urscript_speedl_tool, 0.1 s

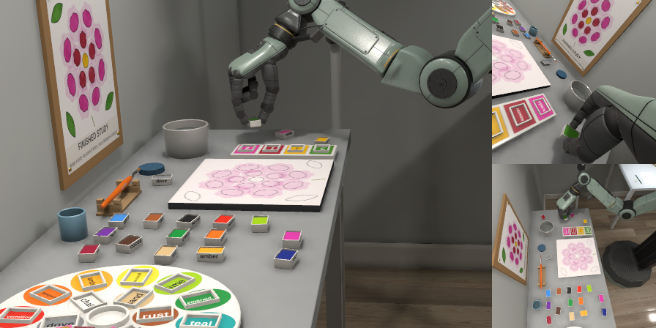R -4 364 1551, -4 100 -1, -97 -4 -26, 8, tips 20 37 148, 21 75 150, 8 53 76, -13 51 68. Camera 425, -2 29 96, 100 5 0

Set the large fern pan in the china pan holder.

speedl(in_tool([0.033, -0.007, -0.072, 0.00, -0.01, 0.09]), a=5)
rq_move(255)
set_thumb([0.000, 0.000, 0.000])
set_index([0.000, 0.000, 0.000])
set_middle([0.000, 0.000, 0.000])
set_ring([0.000, 0.000, 0.000])
